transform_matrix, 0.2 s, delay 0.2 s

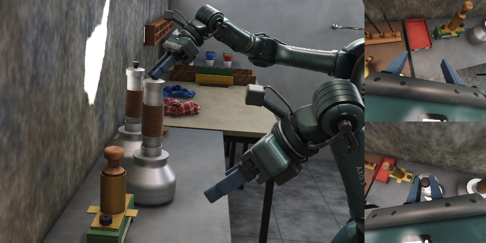R 660 -29 1174, 64 33 -70, 46 -89 -1, 20. L 484 495 1108, 66 -27 -70, -39 -92 0, 78. Base. Camera 527 1148 1393, 4 -96 -28, -100 -6 6
right matrix: 0.622 0.457 0.636 0.660 0.312 -0.889 0.335 -0.029 0.718 -0.010 -0.695 1.174; gripper: 0.020
left matrix: 0.645 -0.385 0.660 0.484 -0.271 -0.923 -0.274 0.495 0.715 -0.002 -0.699 1.108; gripper: 0.078
base: 0.000 0.000 0.000

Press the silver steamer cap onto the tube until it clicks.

right matrix: 0.620 0.457 0.637 0.660 0.311 -0.889 0.336 -0.029 0.720 -0.010 -0.694 1.164; gripper: 0.011
left matrix: 0.644 -0.385 0.660 0.484 -0.271 -0.923 -0.274 0.495 0.715 -0.002 -0.699 1.107
